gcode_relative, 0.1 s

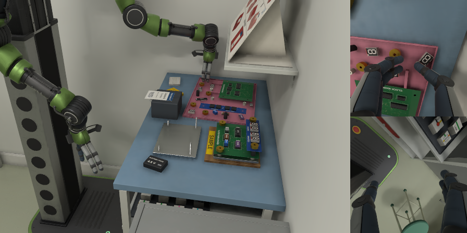R 146 -204 723, 26 -13 -96, 70 -65 28, 126, tips 0 -75 146, 12 74 147, -12 74 147. L 531 397 836, -5 -11 -99, 8 99 -11, 22, tips 0 20 145, 12 -19 147, -12 -19 147. Base. Camera 598 -1119 1503, -12 85 -51, 99 15 2

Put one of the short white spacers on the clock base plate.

T2 G91 G1 X-2.2 Y0.0 Z0.1 A0.0 B0.0 C0.0 S22.3
